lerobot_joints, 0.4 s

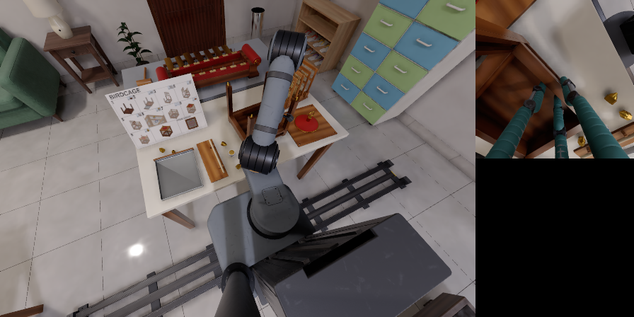R joints 9 33 42 117 -5 24 -142, 463 -245 52, 0 1 -100, -100 -6 0, 36. Torso joints 706. Base. Camera 1 141 803, 45 -20 -87, -41 -91 0
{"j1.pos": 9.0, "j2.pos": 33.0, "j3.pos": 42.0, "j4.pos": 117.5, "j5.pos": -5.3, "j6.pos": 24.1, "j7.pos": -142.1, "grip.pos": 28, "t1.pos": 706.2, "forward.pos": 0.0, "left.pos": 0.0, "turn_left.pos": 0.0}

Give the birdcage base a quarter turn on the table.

{"j1.pos": 9.1, "j2.pos": 32.7, "j3.pos": 42.0, "j4.pos": 117.4, "j5.pos": -5.3, "j6.pos": 24.2, "j7.pos": -143.1, "grip.pos": 42, "t1.pos": 706.4, "forward.pos": 0.0, "left.pos": 0.1, "turn_left.pos": 0.0}
